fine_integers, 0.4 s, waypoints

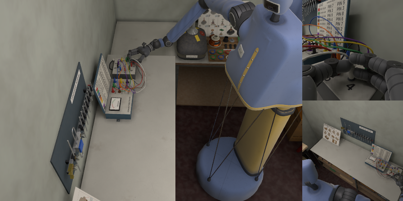R 667 -672 894, 90 44 -3, 44 -90 -3, 0, tips 0 -13 159, 15 3 160, -15 12 161. Base. Camera 898 1048 2503, -14 -62 -77, -97 24 -2
66674,-67192,89375,-19989,-4306,-19268,0,0,-1276,15905,1517,272,16020,-1517,1152,16097,0,0,0

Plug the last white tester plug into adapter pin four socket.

66545,-67125,88086,-20027,-4261,-19216,0,0,812,14411,1517,-1318,14831,-1517,-735,14908,-1,-5,-6
